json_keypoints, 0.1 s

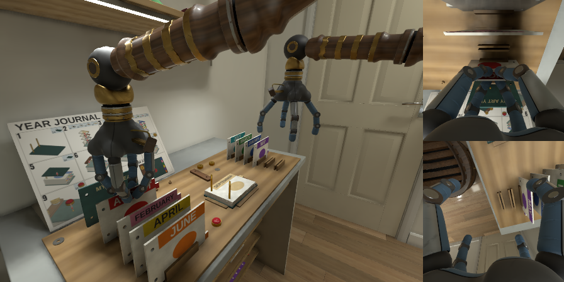R 464 -239 988, 0 0 -100, 46 -89 0, 178, tips 0 -99 179, 99 0 179, 0 99 179, -99 0 179. L 665 300 908, 0 0 -100, -71 71 0, 17, tips 0 18 179, 16 0 180, 0 -19 179, -18 0 180. Base. Camera 249 504 1168, 59 -75 -30, -79 -61 -1
{"right": {"points": [463.8, -239.1, 1107.5, 418.8, -151.4, 987.3, 509.9, -326.8, 987.7], "thumb": [0.0, -98.6, 178.7], "index": [98.5, -0.3, 179.3], "middle": [-0.1, 98.6, 179.2], "ring": [-98.8, 0.0, 178.7]}, "left": {"points": [664.7, 299.8, 1028.4, 652.0, 313.0, 908.4, 678.1, 286.9, 908.4], "thumb": [0.0, 17.6, 179.2], "index": [15.8, -0.1, 180.0], "middle": [0.2, -18.9, 179.3], "ring": [-17.8, 0.1, 179.5]}, "base": [0.0, 0.0, 0.000]}

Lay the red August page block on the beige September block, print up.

{"right": {"points": [470.7, -213.5, 1110.9, 426.1, -125.2, 990.8, 522.0, -298.5, 991.1], "thumb": [0.0, -98.5, 178.8], "index": [98.9, -0.3, 179.2], "middle": [0.0, 99.1, 179.1], "ring": [-98.1, 0.0, 179.4]}, "left": {"points": [664.5, 300.7, 1027.4, 655.7, 310.2, 907.4, 674.2, 291.6, 907.5], "thumb": [0.0, 11.6, 179.2], "index": [8.8, -0.1, 179.0], "middle": [0.2, -12.9, 179.3], "ring": [-11.8, 0.1, 179.5]}, "base": [0.1, 0.1, 0.000]}
